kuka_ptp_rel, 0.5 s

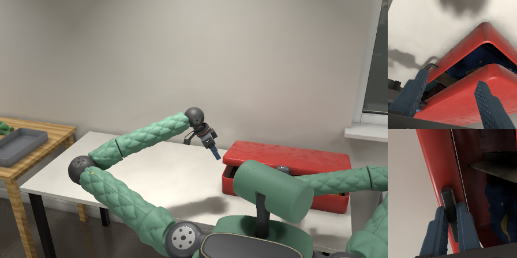R joints 103 30 -104 132 16 -97 15, 705 8 192, 98 1 -19, -19 0 -98, 12. L joints 117 72 -93 122 114 -77 -10, 628 304 280, 20 -41 -89, 88 47 -2, 59. Torso joints 457. Base. Camera -812 -110 1146, 84 30 -44, 33 -95 -3

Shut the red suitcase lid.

R: PTP_REL {A1 -1.36, A2 -0.52, A3 -1.75, A4 0.32, A5 -4.43, A6 -1.47, A7 1.09}
R: GRIP(9.3)
